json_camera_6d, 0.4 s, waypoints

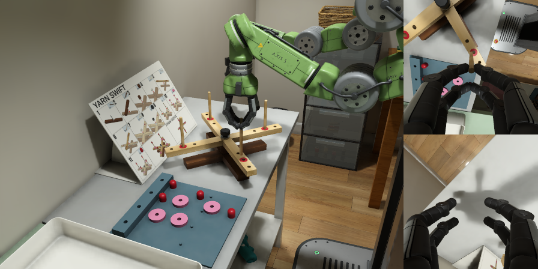R 151 -203 1540, 5 87 49, 41 43 -80, 45, tips 19 -30 147, 18 30 147, -18 30 146, -18 -30 146. L 110 -36 1033, 4 87 49, 97 8 -22, 5, tips 19 11 146, 18 -10 146, -18 -6 146, -18 5 146. Base. Camera 703, -5 -87 -49
{"right": {"position": [0.151, -0.203, 1.540], "rotation": [0.908, -0.247, 0.337, 0.415, 0.429, -0.802], "gripper": 0.045, "thumb": [0.019, -0.030, 0.147], "index": [0.018, 0.030, 0.147], "middle": [-0.018, 0.030, 0.146], "ring": [-0.018, -0.030, 0.146]}, "left": {"position": [0.110, -0.036, 1.033], "rotation": [0.235, -0.485, 0.842, 0.971, 0.081, -0.225], "gripper": 0.005, "thumb": [0.019, 0.011, 0.146], "index": [0.018, -0.010, 0.146], "middle": [-0.018, -0.006, 0.146], "ring": [-0.018, 0.005, 0.146]}, "base": [0.000, 0.000, 0.000]}

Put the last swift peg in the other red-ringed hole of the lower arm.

{"right": {"position": [0.150, -0.203, 1.539], "rotation": [0.908, -0.247, 0.337, 0.415, 0.429, -0.802], "gripper": 0.045, "thumb": [0.019, -0.030, 0.147], "index": [0.018, 0.030, 0.147], "middle": [-0.018, 0.030, 0.146], "ring": [-0.018, -0.031, 0.146]}, "left": {"position": [0.118, -0.038, 1.038], "rotation": [0.236, -0.491, 0.838, 0.970, 0.071, -0.231], "gripper": 0.000, "thumb": [0.019, 0.001, 0.142], "index": [0.018, 0.005, 0.140], "middle": [-0.018, 0.007, 0.139], "ring": [-0.018, -0.007, 0.139]}, "base": [0.000, 0.000, 0.000]}
